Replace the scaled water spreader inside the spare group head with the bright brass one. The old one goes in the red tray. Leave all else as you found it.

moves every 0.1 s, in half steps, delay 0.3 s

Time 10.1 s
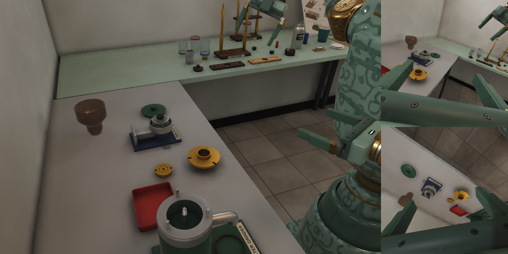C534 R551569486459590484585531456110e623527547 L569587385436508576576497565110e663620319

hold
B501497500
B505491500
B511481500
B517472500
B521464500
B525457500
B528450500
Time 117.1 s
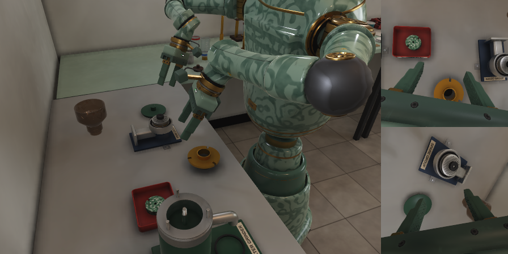C534 R478606476466588467459455421070e485556565 L493606406450587494489500599074e556545348

hold
hold
hold
hold
hold
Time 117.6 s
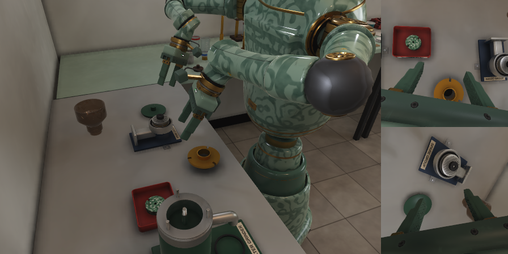C534 R478606476466588467459455421070e485556565 L493606406450587494489500599074e556545348

done
